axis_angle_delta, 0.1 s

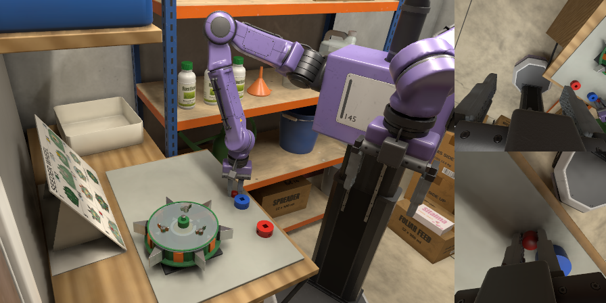R 261 -338 26, -1 -1 -100, -58 81 0, 23. L 525 124 422, 0 0 -100, 0 -100 0, 94. Base. Camera 1067 184 770, -70 -49 -52, -61 79 7

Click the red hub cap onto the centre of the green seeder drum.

right position: 0.1 0.0 1.8; rotation: 0.19 -0.91 0.37 0.1; gripper: 0.0
left position: 0.0 0.0 0.0
base: 0.0 0.0 0.0
